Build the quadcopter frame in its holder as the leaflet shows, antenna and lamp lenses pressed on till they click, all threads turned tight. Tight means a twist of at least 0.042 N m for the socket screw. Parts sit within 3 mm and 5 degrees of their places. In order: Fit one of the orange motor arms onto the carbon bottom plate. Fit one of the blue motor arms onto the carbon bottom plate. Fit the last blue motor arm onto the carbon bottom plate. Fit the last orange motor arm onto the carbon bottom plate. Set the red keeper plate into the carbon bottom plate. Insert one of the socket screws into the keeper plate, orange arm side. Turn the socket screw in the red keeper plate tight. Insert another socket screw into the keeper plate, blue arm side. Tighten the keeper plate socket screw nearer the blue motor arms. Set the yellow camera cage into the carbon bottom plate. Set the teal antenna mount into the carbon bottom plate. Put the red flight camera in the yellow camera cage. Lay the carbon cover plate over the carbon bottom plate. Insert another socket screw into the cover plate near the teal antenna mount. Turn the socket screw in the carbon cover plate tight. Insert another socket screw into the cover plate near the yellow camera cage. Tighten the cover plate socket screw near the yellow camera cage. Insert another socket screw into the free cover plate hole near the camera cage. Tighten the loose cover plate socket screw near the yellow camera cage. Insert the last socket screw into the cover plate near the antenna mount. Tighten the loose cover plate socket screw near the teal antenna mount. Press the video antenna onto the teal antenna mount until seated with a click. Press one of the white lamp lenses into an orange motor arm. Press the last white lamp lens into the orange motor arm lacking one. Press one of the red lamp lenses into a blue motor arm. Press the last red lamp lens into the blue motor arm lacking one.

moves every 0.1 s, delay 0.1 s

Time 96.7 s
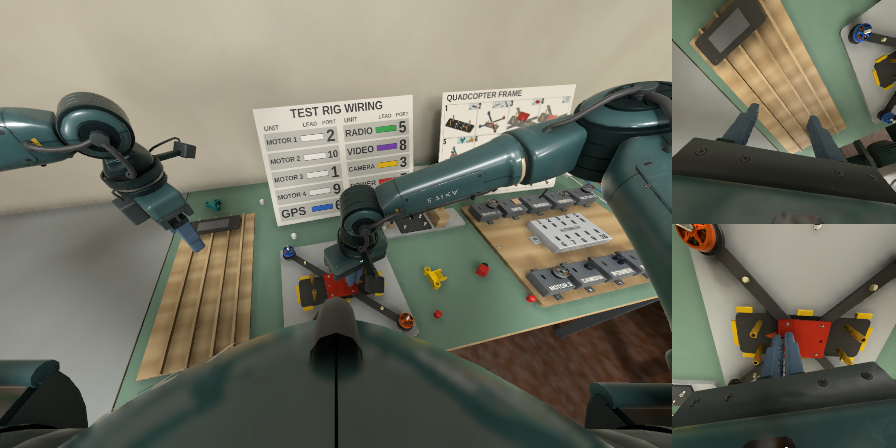C548 R513616311500600500411500454005e582532310 L432588316500600500581500442068e377527266 E500548

hold
hold
hold
R500500500500515500500
R500500500499531500500e499499500
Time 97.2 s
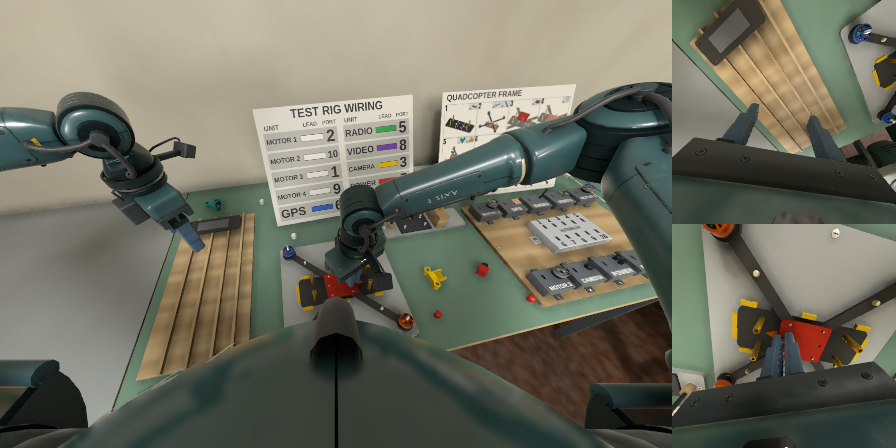C548 R513616311500600500421500439005e582532310 L432588316500600500581500442068e377527266 E500548

R500500500499539500500
R500500500500537500500
R500500500500488500500
hold
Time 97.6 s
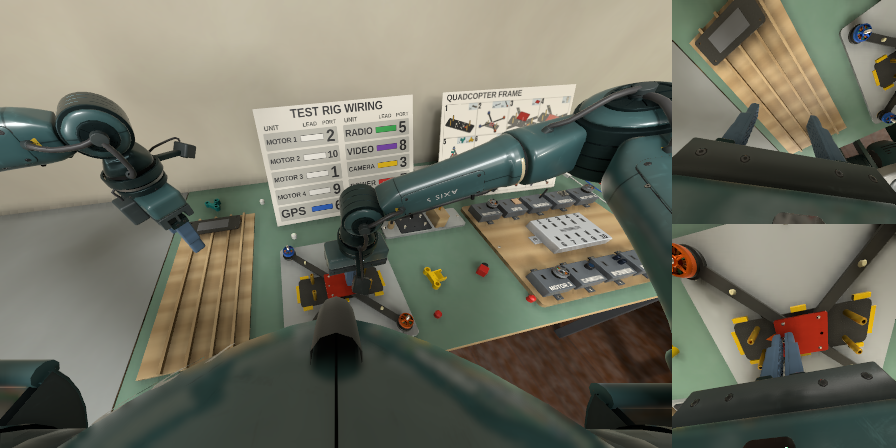C548 R513616311500600500402500482005e582532310 L432588316500600500581500442068e377527266 E500548

hold
hold
hold
R500500500500500500510
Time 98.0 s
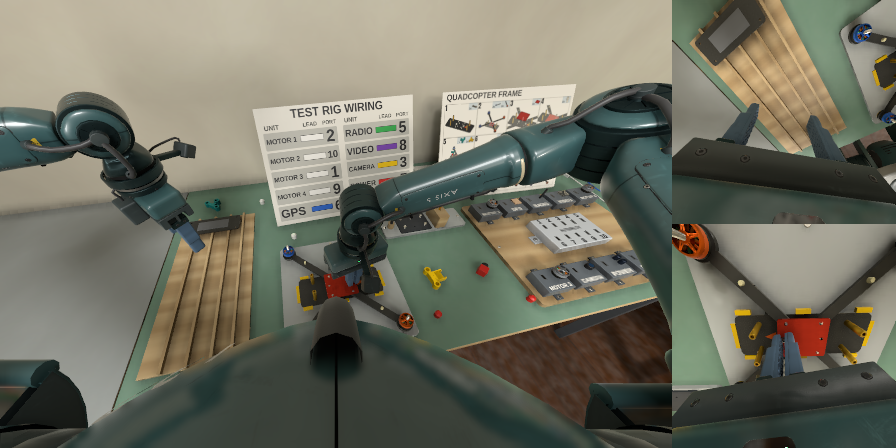C548 R513616311500600500409500459005e582532310 L432588316500600500581500442068e377527266 E500548

R500500500500500500509
hold
hold
R500498500
R500495500
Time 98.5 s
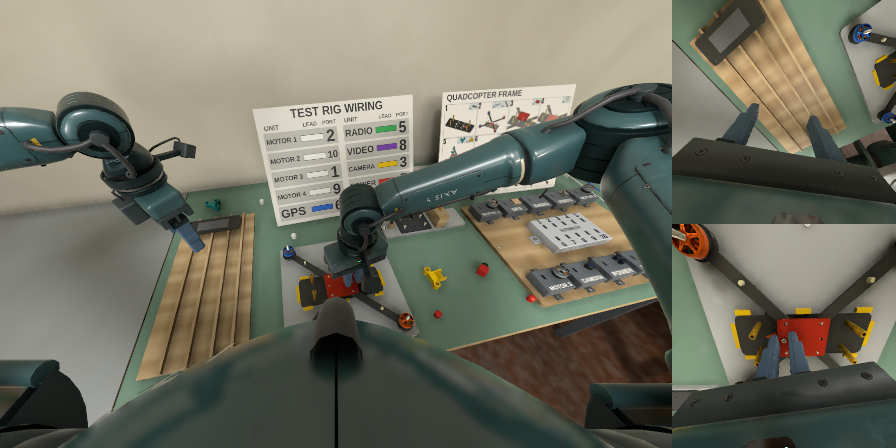C548 R513616311500600500409500459014e582532310 L432588316500600500581500442068e377527266 E500548

R501488501500499500500
R503477502500498500500
R513472509501493500503
R530478521501483500500
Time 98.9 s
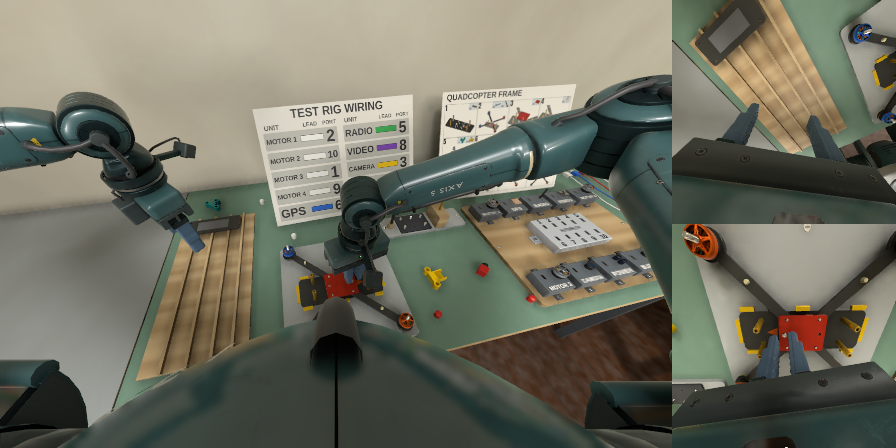C548 R513611311500600500409500458014e583530309 L432588316500600500581500442068e377527266 E500548

R545490532500475500500
R553499537500470500500
R554504538500469499500
R553505540500468499500e528504483
